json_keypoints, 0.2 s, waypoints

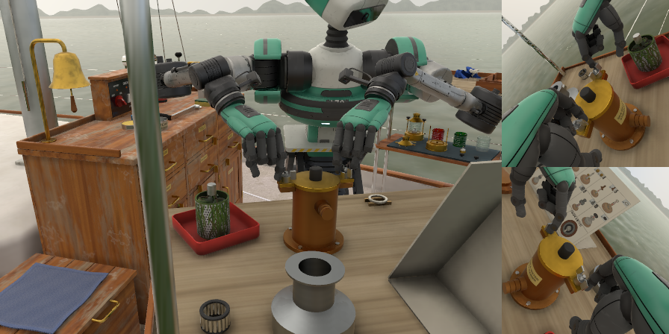R 600 -211 1025, 10 12 -99, 67 73 15, 25, tips 15 20 124, 14 77 126, 7 44 75, -10 40 66, -22 38 59. L 563 -50 1025, 12 -11 -99, -73 66 -16, 25, tips 15 -20 124, 15 -78 126, 6 -43 74, -10 -40 66, -22 -39 59. Base. Camera 1340 -216 1309, -94 -3 -35, -3 100 -1
{"right": {"points": [588.2, -224.9, 1143.1, 585.4, -227.2, 1021.1, 615.5, -194.7, 1028.0], "thumb": [14.7, 20.3, 124.1], "index": [14.1, 76.6, 125.6], "middle": [6.5, 43.6, 74.5], "ring": [-10.2, 40.3, 66.2], "little": [-21.6, 38.5, 59.3]}, "left": {"points": [548.2, -36.3, 1143.7, 546.3, -34.5, 1021.6, 579.5, -64.7, 1029.0], "thumb": [15.4, -20.2, 124.2], "index": [15.4, -78.2, 125.9], "middle": [6.5, -43.3, 74.2], "ring": [-10.1, -40.0, 65.7], "little": [-21.6, -38.8, 59.0]}, "base": [0.0, 0.0, 0.000]}

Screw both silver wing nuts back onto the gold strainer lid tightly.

{"right": {"points": [579.5, -223.3, 1143.6, 581.2, -220.2, 1022.7, 601.1, -198.5, 1027.2], "thumb": [14.6, 20.4, 124.1], "index": [15.3, 67.9, 124.6], "middle": [6.4, 43.7, 73.8], "ring": [-10.4, 40.5, 65.5], "little": [-20.5, 38.5, 59.3]}, "left": {"points": [544.8, -28.4, 1144.2, 548.0, -31.2, 1023.2, 570.7, -51.8, 1028.3], "thumb": [15.5, -20.6, 124.2], "index": [15.4, -66.7, 124.4], "ring": [-10.2, -40.1, 65.6], "little": [-21.3, -38.8, 59.1]}}
